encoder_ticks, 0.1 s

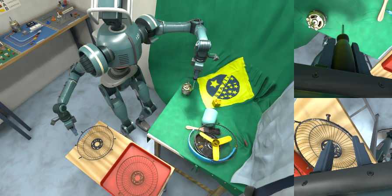R joints -53 -2 60 114 60 -68 -137, 40 -497 762, 36 -6 -93, -91 20 -36, 35. L joints 85 52 -75 105 -89 101 80, 448 233 1047, 0 -1 -100, 45 -89 1, 29. Torso joints 432. Base. Camera 804 -523 1820, -46 42 -78, 71 70 -4
1447,2022,2736,3341,2725,1278,485,35,3020,2635,1191,3248,1030,3197,2963,29,432,0,0,2048

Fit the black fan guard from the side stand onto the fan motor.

1422,1929,2701,3378,2730,1322,403,35,3020,2635,1191,3248,1029,3196,2963,0,433,0,0,2048
